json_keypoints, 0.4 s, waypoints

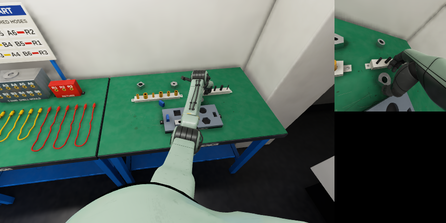R 667 -521 64, 0 0 -100, 49 -87 0, 58, tips 19 17 148, 31 94 150, 9 95 150, -14 49 80. Base. Camera 100 -31 772, 58 -26 -77, -41 -91 0
{"arm": {"points": [667.6, -520.8, 183.8, 648.2, -486.3, 63.9, 686.2, -554.8, 63.7], "thumb": [19.2, 17.4, 148.2], "index": [30.9, 94.5, 149.7], "middle": [8.5, 95.0, 149.9], "ring": [-13.5, 48.5, 79.7]}, "base": [0.0, 0.0, 0.000]}

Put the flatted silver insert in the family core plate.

{"arm": {"points": [667.8, -521.5, 174.4, 649.4, -488.6, 54.4, 685.9, -554.2, 54.3], "thumb": [19.2, 19.4, 148.2], "index": [30.9, 93.5, 149.7], "middle": [8.5, 94.0, 149.9], "ring": [-13.5, 48.5, 79.8]}}
